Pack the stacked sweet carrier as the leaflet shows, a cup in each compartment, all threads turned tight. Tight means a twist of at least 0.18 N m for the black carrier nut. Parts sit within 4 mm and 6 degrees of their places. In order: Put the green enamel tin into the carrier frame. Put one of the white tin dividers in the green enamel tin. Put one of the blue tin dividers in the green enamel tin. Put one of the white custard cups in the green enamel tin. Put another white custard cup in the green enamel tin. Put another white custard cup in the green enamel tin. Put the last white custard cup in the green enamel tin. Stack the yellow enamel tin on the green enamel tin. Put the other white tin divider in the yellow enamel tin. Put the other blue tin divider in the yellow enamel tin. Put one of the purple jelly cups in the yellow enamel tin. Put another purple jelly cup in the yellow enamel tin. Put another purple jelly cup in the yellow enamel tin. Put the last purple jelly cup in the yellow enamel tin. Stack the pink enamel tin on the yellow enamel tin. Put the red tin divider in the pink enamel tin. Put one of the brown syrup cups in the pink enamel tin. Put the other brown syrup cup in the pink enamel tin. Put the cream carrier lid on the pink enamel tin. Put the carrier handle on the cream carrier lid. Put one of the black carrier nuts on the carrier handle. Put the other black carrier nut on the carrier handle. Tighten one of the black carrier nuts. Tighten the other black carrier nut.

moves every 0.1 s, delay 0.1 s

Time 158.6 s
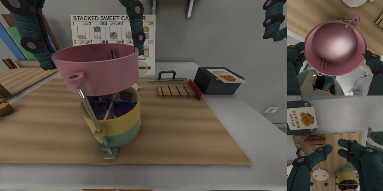C536 R562500302500600500497500400010t500486646i512514647m488513647e621442257 L482505290500600500590500544112t500565646i512435647m488436647e408455282 E500537

L500504499499501499500
L500505500
L500505500500500500500
L500505500
L500505500
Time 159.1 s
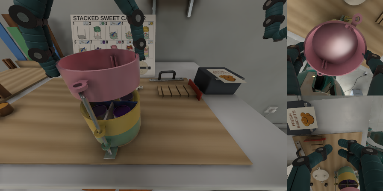C536 R562500302500600500497500400010t500486646i512514647m488513647e621442257 L482508290501600500590500543112t500565646i512435647m488436647e408457282 E500537

L500505500
L500505500
L500506500
L500506500
L500505500
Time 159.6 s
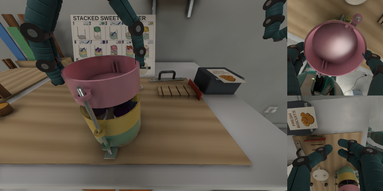C536 R562500302500600500497500400010t500486646i512514647m488513647e621442257 L482511290501600500590500543112t500565646i512435647m488436647e408459282 E500537

L500504500
L500505499
L500505499
L500505500
L500505500
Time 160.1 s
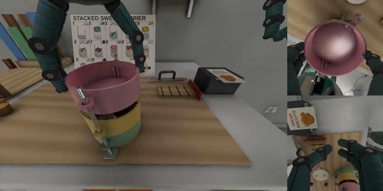C536 R562500302500600500497500400010t500486646i512514647m488513647e620442257 L482514290501600500590500543112t500565646i512435647m488436647e408461282 E500537

L500505500
L500505500
L500505500
L500505500
L500505500
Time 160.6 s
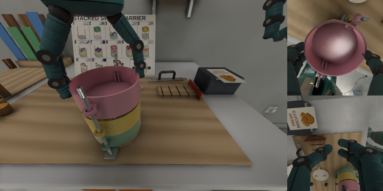C536 R562500302500600500497500400010t500486646i512514647m488513647e621442257 L482517290501600500590500543112t500565646i512435647m488436647e408462282 E500537

L500504500
hold
hold
L500500500
hold
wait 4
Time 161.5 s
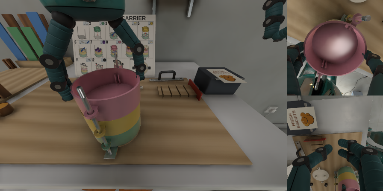C536 R562500302500600500497500400010t500486646i512514647m488513647e620442257 L482518290501600500590500543115t500567645i512434646m488434647e408463282 E500537

Lt500489502i500510502m500509502
Lt500498500i500502500m500501500
Lt500501500i500499500m500499500
Lt500502500i500497500m500497500
Lt500503500i500496500m500496500
Lt500506500i500494500m500494500
Lt500507500i500494500m500495500
Lm500496500
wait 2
R500497500500501500500 L500497500
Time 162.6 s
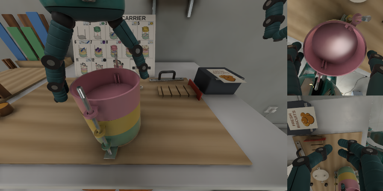C536 R562500302500600500497500400010t500486646i512514647m488513647e620442257 L482518290501600500590499543126t500575645i512426646m488426647e408463282 E500537

R499491502500504500500 L499489500
R498490505500509500500 L494481502
R496499508499516500500 L485476505
R494511511498522500500 L473477508
R492521515498529501500 L458483511
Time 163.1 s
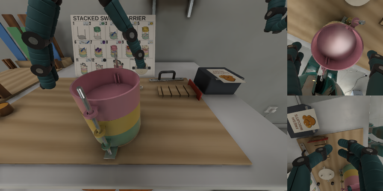C537 R559499303500600500483500401010t500486646i512514647m488513647e617442258 L477511290501600500590499543126t500575645i512426646m488426647e403460280 E500537

R491526517499534501500 L446488514
R492528517499535501500e490510513 L441490516
R492528518499535501500e490509513 L443490515
R492528518499535501500e490511512 L449491514
R492529517499535502500e491514512 L458494511500500501500
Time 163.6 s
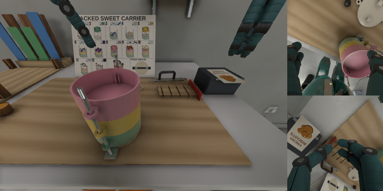C536 R557511313498600497430496429010t500486646i512514647m488513647e614447266 L451503298501600500590499543126t500575645i512426646m488426647e384454266 E500537

R492526517500535502500e491513510 L470493509
R493529516500534502500e491514510 L481498505
R493525515500530501500 L492498503
R495524511500523501500
R497522508501516501500
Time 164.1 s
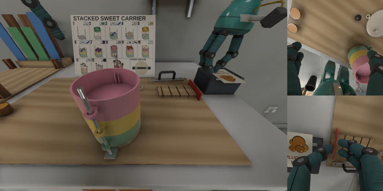C536 R552527322494600498401494484010t500486646i512514647m488513647e608454272 L437500302501600500590499543126t500575645i512426646m488426647e377452258 E500537

R498517505501510501500 L500500500
hold
hold
hold
hold
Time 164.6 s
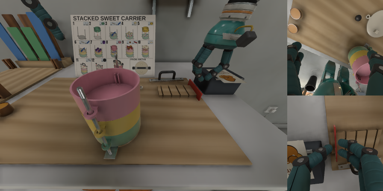C536 R551534324493600500400493501010t500486646i512514647m488513647e607458273 L437500302500600500590500543126t500575645i512426646m488426647e377452258 E500537

R498508498
R496516496
R497520497499500500500
R499520499
R500518500
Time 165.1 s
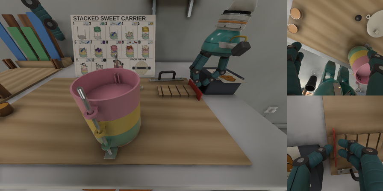C536 R550539323493600500400493500010t500486646i512514647m488513647e606461274 L437501302500600500590500543126t500575645i512426646m488426647e377452258 E500537

R500514500
R500507500
R500503500
hold
hold
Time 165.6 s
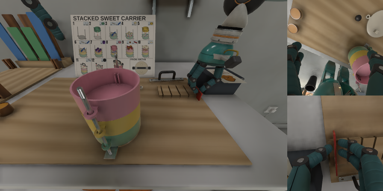C536 R550545323493600500400493500010t500486646i512514647m488513647e606464274 L437500302500600500590500543126t500575645i512426646m488426647e377452258 E500537

Rt500505500i500495500m500495500
Rm500494500
Rt500506500i500495500
Rt500506500i500494500m500494500
Rt500501499i500497499m500498499
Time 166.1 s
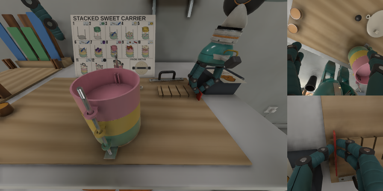C536 R550545323493600500400493500001t500491646i512509647m488509648e605464274 L437501302500600500590500543126t500575645i512426646m488426647e377452258 E500537

Rt500505497i500496498m500495497
Rt500510494i500493496m500491495
Rt500514493i500491496m500489495
R500499500m500490496
R498493499
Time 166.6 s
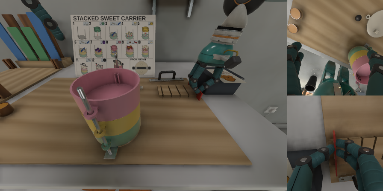C536 R550545323493600500400493500000t500492645i512508646m488508646e605464274 L437501302500600500590500543126t500575645i512426646m488426647e377452258 E500537

R495485497
R489478494i500491496e499485501
R482473490
R472471483
R462469477
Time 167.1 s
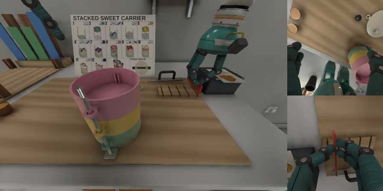C536 R544535320493600500400493501000t500492645i512508646m488508647e605459275 L437500302500600500590500543126t500575645i512426646m488426647e377452258 E500537

R457469474500501500500
R456469474
R455469474e475481512
R455469474
R456469474499501500500
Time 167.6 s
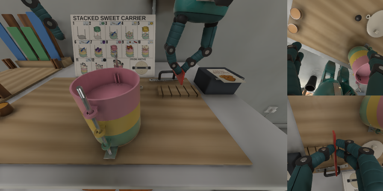C536 R520517306493600500400493502000t500492645i512508646m488508647e595450280 L437500302500600500590500543126t500575645i512426646m488426647e377452258 E500537

R456469473
R455471473
R454475473500501500500
R457481475e461484505
R462489477e464488502
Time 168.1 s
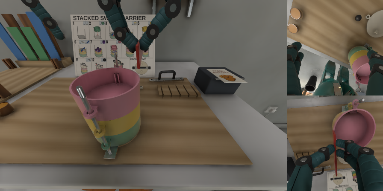C536 R493501290493600500400493504000t500492645i512508646m488508647e571439286 L437500302500600500590500543126t500575645i512426646m488426647e377452258 E500537

R470502482e472497502
R479513487
R489519493
R495517498500501501500
R499510500
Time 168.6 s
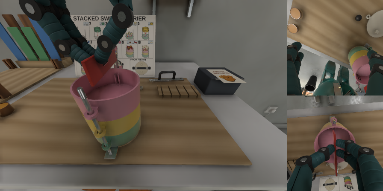C536 R483507284493600500400493504000t500492645i512508646m488508647e561441287 L437501302500600500590500543126t500575645i512426646m488426647e377452258 E500537

hold
R500500500
hold
R500501500
R500502500500499502500
R499504499501499503500
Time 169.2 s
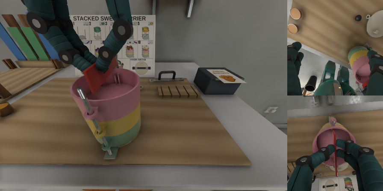C536 R483508284492600500400492504000t500492645i512508646m488508647e561442287 L437501302500600500590500543126t500575645i512426646m488426647e377452258 E500537

R500505500501499503500
R500505500
R500505500
R500506500
R500506500
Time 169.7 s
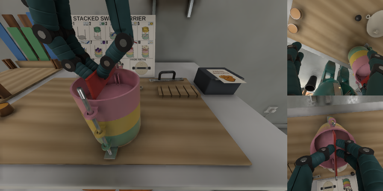C536 R483511284489599501401489503000t500492645i512508646m488508647e563444287 L437501302500600500590500543126t500575645i512426646m488426647e377452258 E500537

R500505500
R500505500
R500506500
R500506500
R500505500
